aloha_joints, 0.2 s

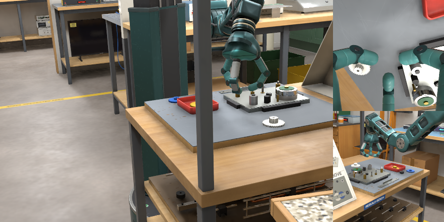R joints 39 38 78 -24 -84 -145, 476 -378 88, 0 0 -100, -21 98 0, 34, tips 0 -25 136, 22 13 136, -22 13 136. Torso joints 624. Base. Camera 1034 -1368 411, -61 73 -31, 78 63 -5
[0.682, 0.670, 1.368, -0.417, -1.466, -2.539, 0.23, 0.000, -0.025, 0.136, 0.022, 0.013, 0.136, -0.022, 0.013, 0.136, 0.624, 0.000, 0.000, 0.000]

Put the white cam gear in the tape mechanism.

[0.662, 0.732, 1.225, -0.375, -1.362, -2.580, 0.23, 0.000, -0.025, 0.136, 0.022, 0.013, 0.136, -0.022, 0.013, 0.136, 0.623, 0.000, 0.000, 0.000]
